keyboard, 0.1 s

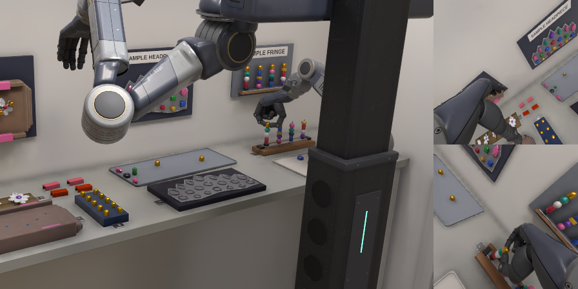R 190 532 1824, -5 100 2, -84 -5 54, 3, tips 17 33 106, 18 58 108, 7 43 70, -10 40 62, -21 39 56. L -284 284 1377, 0 100 0, 57 0 -82, 96, tips 15 12 123, 21 -106 124, 4 -106 125, -13 -107 122, -28 -104 102. Base. Camera 1434, 2 31 95, 100 -6 0

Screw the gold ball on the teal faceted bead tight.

R> d1 e11 x3 middle 0 0 -2 ring 0 0 -1
